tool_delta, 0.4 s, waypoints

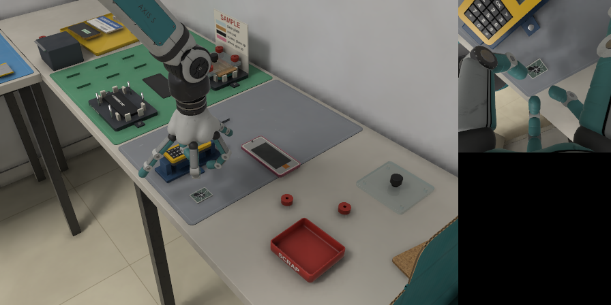R -90 630 752, 0 100 1, 60 1 -80, 41, tips 0 -29 133, 113 -37 129, 17 23 133, -17 23 132, -113 -36 129. Camera 706, -2 62 78, 100 3 0

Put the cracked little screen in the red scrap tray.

R492523541499500500499t500500500i499500501m500500500r500500500l500500500
